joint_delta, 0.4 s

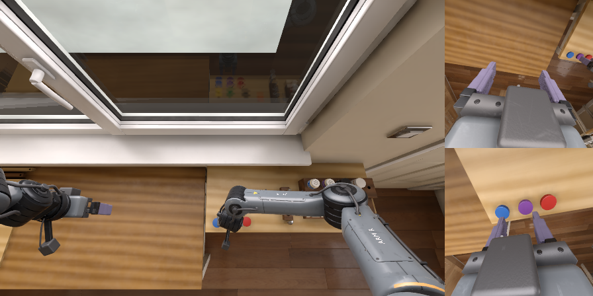R joints 42 16 -102 91 -62 -46 159, 232 -28 92, 0 0 -100, -1 -100 0, 57. L joints 19 95 -34 141 -77 -9 138, 254 388 387, 0 0 -100, 0 -100 0, 94. Torso joints 700. Base. Head 0 69. Camera 216 0 987, 36 0 -93, 0 -100 0

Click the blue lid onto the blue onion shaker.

R440420539386525473430500 L499501499500502500499500 B500500500
